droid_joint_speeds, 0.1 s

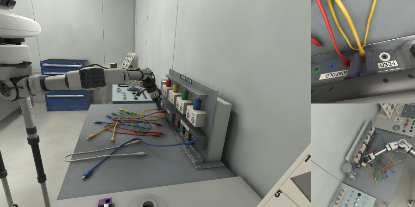R joints 7 102 -98 78 82 -70 55, 840 347 868, 40 13 -91, -34 94 -2, 13. Torso joints 546. Base. Camera 926 -680 1240, -10 94 -32, 99 13 5

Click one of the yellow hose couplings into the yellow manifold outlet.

[-0.02, -0.01, 0.00, -0.05, -0.04, 0.03, 0.00, 1.00, 0.000, -0.003, -0.002, 0.00]
